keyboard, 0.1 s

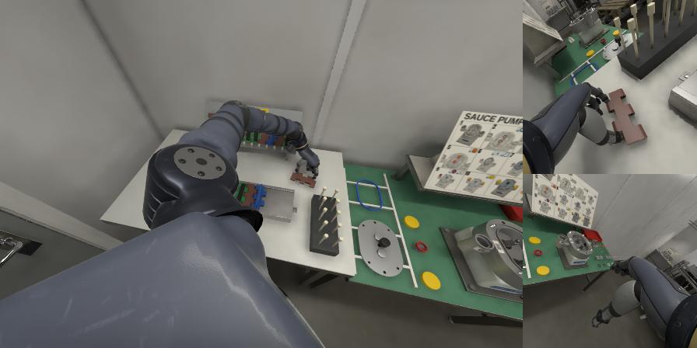R 558 378 -188, 22 97 13, 84 -26 48, 96, tips 15 -12 123, 21 106 124, 4 106 125, -13 107 122, -28 104 102. L 208 655 504, -9 98 -18, -90 0 43, 41, tips 15 -7 125, 16 -81 125, 6 -44 69, -10 -40 61, -21 -40 55. Base. Head 60 52. Camera 680, 0 79 62, 100 0 0

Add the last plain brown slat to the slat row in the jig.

L> a1 r16 s2 e1 x15 middle 0 0 -1 ring 0 0 -1 little -1 0 -1
